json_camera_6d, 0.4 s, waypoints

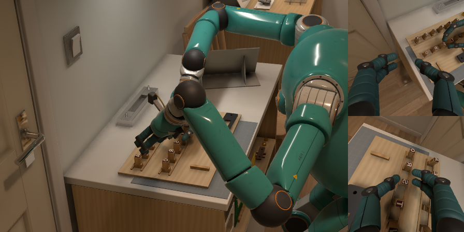R 11 56 1679, -21 95 -22, -97 -23 -8, 25, tips 0 -21 145, 12 20 147, -12 20 147. L -54 67 1444, -38 47 79, 75 -35 57, 38, tips 0 28 145, 12 -27 146, -12 -27 146. Base. Camera 943, -4 -87 -49
{"right": {"position": [0.011, 0.056, 1.679], "rotation": [0.126, -0.196, -0.972, -0.970, -0.231, -0.079], "gripper": 0.025, "thumb": [0.000, -0.021, 0.145], "index": [0.012, 0.020, 0.147], "middle": [-0.012, 0.020, 0.147]}, "left": {"position": [-0.054, 0.067, 1.444], "rotation": [-0.544, -0.809, 0.223, 0.748, -0.348, 0.566], "gripper": 0.038, "thumb": [0.000, 0.028, 0.145], "index": [0.012, -0.027, 0.146], "middle": [-0.012, -0.027, 0.146]}, "base": [0.000, 0.000, 0.000]}

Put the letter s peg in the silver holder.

{"right": {"position": [0.012, 0.077, 1.691], "rotation": [0.125, -0.192, -0.973, -0.967, -0.242, -0.077], "gripper": 0.025, "thumb": [0.000, -0.021, 0.146], "index": [0.012, 0.021, 0.147], "middle": [-0.012, 0.021, 0.147]}, "left": {"position": [-0.054, 0.067, 1.444], "rotation": [-0.544, -0.809, 0.223, 0.748, -0.348, 0.566], "gripper": 0.038, "thumb": [0.000, 0.028, 0.145], "index": [0.012, -0.027, 0.146], "middle": [-0.012, -0.027, 0.146]}, "base": [0.000, 0.000, 0.000]}
